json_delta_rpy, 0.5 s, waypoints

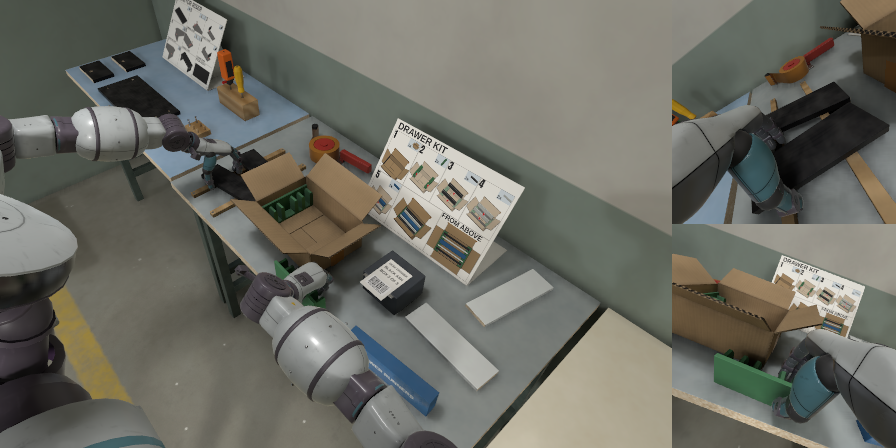R 614 109 41, 17 24 -96, 99 -4 17, 34, tips 21 31 154, 30 85 155, 6 85 155. L 708 667 33, 2 -2 -100, -99 -12 -2, 89, tips 22 -4 153, 30 -113 155, 6 -113 154. Base. Camera 204 -479 1009, 46 53 -71, 75 -66 0

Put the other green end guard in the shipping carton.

{"right": {"position": {"x": -5.3, "y": -7.5, "z": 11.4}, "rotation": {"roll": 0.0, "pitch": 0.1, "yaw": 0.0}, "grip": 0.11, "thumb": {"thumb_x": 4.1, "thumb_y": 37.4, "thumb_z": -13.3}, "index": {"index_x": -0.6, "index_y": -24.8, "index_z": -7.7}, "middle": {"middle_x": 0.8, "middle_y": -13.1, "middle_z": -4.8}}, "left": {"position": {"x": 0.4, "y": -0.1, "z": -4.1}, "rotation": {"roll": -0.3, "pitch": 0.7, "yaw": -0.2}, "grip": 0.76, "thumb": {"thumb_x": -0.4, "thumb_y": 0.7, "thumb_z": 0.6}, "index": {"index_x": 0.1, "index_y": -0.2, "index_z": 0.1}, "middle": {"middle_x": 0.0, "middle_y": -3.7, "middle_z": 0.5}}, "base": {"forward": 0.0, "left": 0.2, "turn_left": 0.0}}
